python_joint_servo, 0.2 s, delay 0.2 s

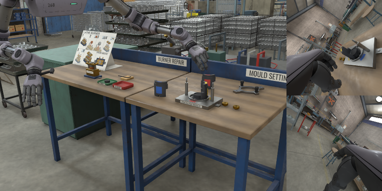R joints -42 12 130 150 45 -130, 282 -264 92, 26 -13 -96, 87 -40 30, 96, tips 15 -12 123, 26 105 124, 5 106 125, -16 106 122, -40 102 103. L joints 2 50 75 87 -32 -69, 524 585 138, 44 18 -88, -82 49 -31, 33, tips 15 -23 124, 23 -71 125, 5 -71 126, -11 -40 66, -27 -38 59. Torso joints 577. Base. Camera 1571 -643 552, -75 57 -33, 62 79 -4
right.servo_j([-0.733, 0.209, 2.272, 2.622, 0.790, -2.277])
right.gripper.move(0.096)
right.move_thumb(0.015, -0.012, 0.123)
right.move_index(0.026, 0.105, 0.124)
right.move_middle(0.005, 0.106, 0.125)
right.move_ring(-0.016, 0.106, 0.122)
right.move_little(-0.040, 0.102, 0.103)
left.servo_j([0.043, 0.867, 1.314, 1.520, -0.553, -1.206])
left.gripper.move(0.033)
left.move_thumb(0.015, -0.023, 0.124)
left.move_index(0.023, -0.071, 0.125)
left.move_middle(0.005, -0.071, 0.126)
left.move_ring(-0.011, -0.040, 0.066)
left.move_little(-0.027, -0.038, 0.059)
torso.move(0.577)
base.move(0.000, 0.000, 0.000)

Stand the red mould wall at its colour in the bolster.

right.servo_j([-0.734, 0.208, 2.272, 2.620, 0.790, -2.277])
left.servo_j([-0.054, 0.979, 1.282, 1.844, -0.584, -1.912])
left.move_index(0.023, -0.072, 0.125)
